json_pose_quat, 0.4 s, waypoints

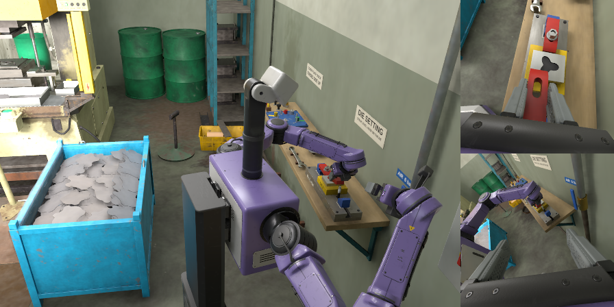R 357 -241 415, 36 82 -44, 80 -51 -31, 94. L 564 258 141, 13 62 -78, 98 -21 -1, 34. Base. Camera -366 -939 1018, 30 83 -47, 94 -34 1
{"right": {"position": [0.357, -0.241, 0.415], "rotation": [0.363, -0.780, -0.333, -0.385], "gripper": 0.094}, "left": {"position": [0.564, 0.258, 0.141], "rotation": [0.213, -0.734, -0.591, -0.258], "gripper": 0.034}, "base": [0.000, 0.000, 0.000]}

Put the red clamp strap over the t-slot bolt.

{"right": {"rotation": [0.363, -0.780, -0.334, -0.386]}, "left": {"position": [0.582, 0.237, 0.142], "rotation": [0.205, -0.736, -0.594, -0.252], "gripper": 0.024}}
